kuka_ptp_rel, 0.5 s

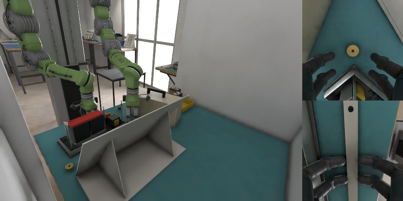R joints -25 -9 7 89 147 105 -13, 360 -71 -2, 0 0 -100, -100 -8 0, 18, tips 18 -19 131, 18 16 131, -18 16 131, -18 -16 131. L joints -14 16 23 45 149 101 -59, 547 77 49, 0 0 -100, 74 -67 0, 63, tips 18 39 146, 18 -40 146, -18 -40 146, -18 40 146. Torso joints 833. Base. Camera 1054 -349 494, -59 67 -45, 72 69 7

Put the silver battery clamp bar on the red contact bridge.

R: GRIP(0.0)
R: SET_thumb({thumb_x 0.0, thumb_y 4.8, thumb_z -3.3})
R: SET_index({index_x 0.0, index_y -8.0, index_z -4.7})
R: SET_middle({middle_x 0.0, middle_y -8.0, middle_z -5.1})
R: SET_ring({ring_x 0.0, ring_y 7.1, ring_z -4.6})
L: GRIP(63.5)
